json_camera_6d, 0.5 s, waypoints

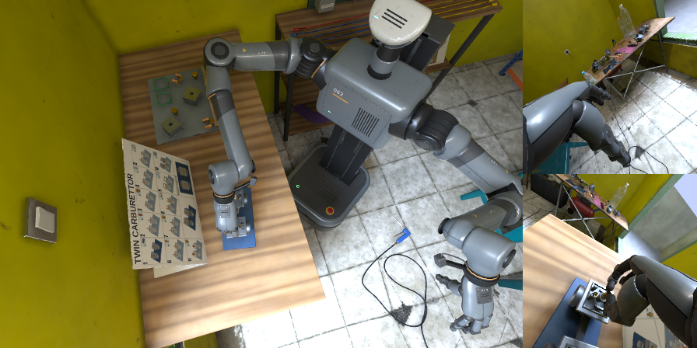R -92 172 957, 2 39 92, -1 92 -39, 0, tips 16 35 108, 25 55 109, 6 45 64, -14 43 57. L 487 331 740, 3 39 92, -16 -91 39, 96, tips 17 13 122, 29 -106 123, 6 -107 125, -18 -107 121. Base. Camera 1064, -3 -39 -92
{"right": {"position": [-0.092, 0.172, 0.957], "rotation": [1.000, 0.005, -0.026, -0.015, 0.921, -0.389], "gripper": 0.000, "thumb": [0.016, 0.035, 0.108], "index": [0.025, 0.055, 0.109], "middle": [0.006, 0.045, 0.064], "ring": [-0.014, 0.043, 0.057]}, "left": {"position": [0.487, 0.331, 0.740], "rotation": [-0.986, 0.160, -0.040, -0.163, -0.908, 0.387], "gripper": 0.096, "thumb": [0.017, 0.013, 0.122], "index": [0.029, -0.106, 0.123], "middle": [0.006, -0.107, 0.125], "ring": [-0.018, -0.107, 0.121]}, "base": [0.000, 0.000, 0.000]}

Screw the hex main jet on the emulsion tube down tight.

{"right": {"position": [-0.093, 0.171, 0.959], "rotation": [0.932, 0.325, -0.163, -0.362, 0.862, -0.355], "gripper": 0.000, "thumb": [0.021, 0.056, 0.096], "index": [0.024, 0.036, 0.094], "middle": [0.006, 0.045, 0.064], "ring": [-0.014, 0.043, 0.057]}, "left": {"position": [0.487, 0.331, 0.740], "rotation": [-0.986, 0.160, -0.040, -0.163, -0.908, 0.387], "gripper": 0.096, "thumb": [0.017, 0.013, 0.122], "index": [0.029, -0.106, 0.123], "middle": [0.006, -0.107, 0.125], "ring": [-0.018, -0.107, 0.121]}, "base": [0.000, 0.000, 0.000]}
